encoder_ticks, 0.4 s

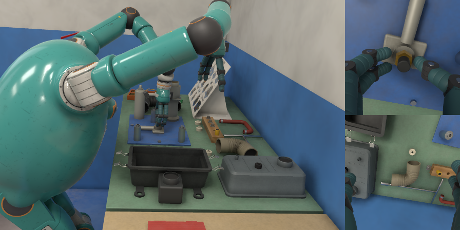R joints 138 59 -84 90 118 -98 -28, 494 -116 294, 0 0 -100, 0 100 0, 126, tips 0 -75 146, 12 74 147, -12 74 147. L joints 136 64 -122 120 -73 57 155, 412 167 52, -7 0 -100, 8 100 0, 29, tips 0 24 145, 12 -23 146, -12 -22 146. Torso joints 407. Base. Camera -64 -1194 572, 35 88 -32, 94 -34 7
3614,2724,1087,3076,3389,936,1727,126,0,-75,146,12,74,147,-12,74,147,3598,2777,664,3419,1217,2692,3813,29,0,24,145,12,-23,146,-12,-22,146,407,0,0,2048

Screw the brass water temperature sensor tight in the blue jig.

3613,2724,1087,3076,3388,936,1727,126,0,-75,146,12,74,147,-12,74,147,3597,2777,665,3418,1217,2692,3811,18,0,17,145,12,-17,146,-12,-17,146,407,0,0,2048
